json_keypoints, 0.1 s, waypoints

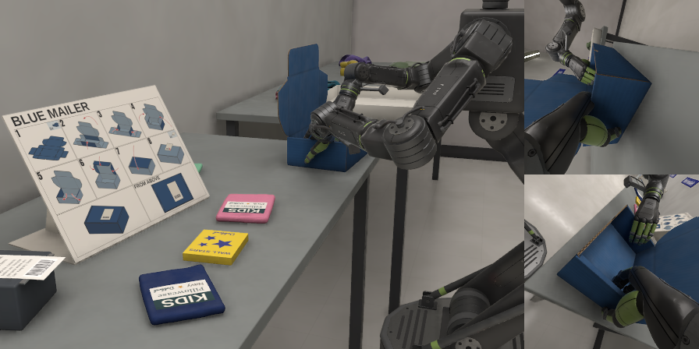R 443 -134 27, 18 -8 -98, 12 99 -6, 39, tips 15 27 124, 21 84 125, 4 78 125, -13 74 121, -28 67 109. L 470 117 31, 58 -22 -78, 18 97 -14, 5, tips 18 -37 125, 22 -56 122, 4 -57 122, -13 -65 121, -27 -67 109. Base. Camera 55 1624 466, 33 -90 -30, -94 -34 -1
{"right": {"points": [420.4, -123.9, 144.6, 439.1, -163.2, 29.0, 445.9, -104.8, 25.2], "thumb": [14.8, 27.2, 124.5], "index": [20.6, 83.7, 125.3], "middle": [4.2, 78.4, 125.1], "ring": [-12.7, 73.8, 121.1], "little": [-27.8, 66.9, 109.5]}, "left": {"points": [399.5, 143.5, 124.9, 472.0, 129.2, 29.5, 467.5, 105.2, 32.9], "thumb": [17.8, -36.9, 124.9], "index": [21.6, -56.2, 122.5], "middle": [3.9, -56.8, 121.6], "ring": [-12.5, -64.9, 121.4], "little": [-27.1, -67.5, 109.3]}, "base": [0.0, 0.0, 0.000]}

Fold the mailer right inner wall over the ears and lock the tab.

{"right": {"points": [420.2, -125.8, 143.1, 439.0, -164.2, 27.5, 445.6, -108.2, 23.8], "thumb": [15.1, 30.0, 124.5], "index": [20.9, 84.1, 125.3], "middle": [3.9, 77.9, 125.2], "ring": [-12.5, 73.4, 121.2], "little": [-27.8, 62.3, 109.4]}, "left": {"points": [397.4, 142.1, 117.4, 471.2, 126.2, 23.6, 467.6, 106.7, 26.2], "thumb": [15.6, -58.0, 116.1], "index": [20.7, -46.8, 118.3], "middle": [4.7, -46.4, 115.7], "ring": [-12.5, -64.9, 121.7], "little": [-27.1, -67.1, 109.3]}, "base": [0.0, -0.2, 0.000]}
